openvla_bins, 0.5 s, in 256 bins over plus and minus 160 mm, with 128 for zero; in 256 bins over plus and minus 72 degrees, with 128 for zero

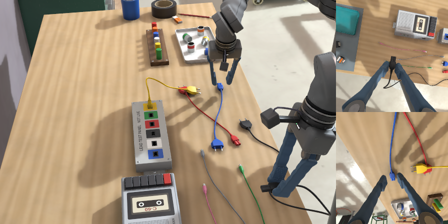R 181 -110 1550, 2 62 79, -100 6 -2, 32. L 217 140 893, -26 80 54, -10 -58 81, 18. Camera 883, -4 -81 -59

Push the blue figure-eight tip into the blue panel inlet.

128 145 148 128 128 128 65 128 128 128 128 128 128 0
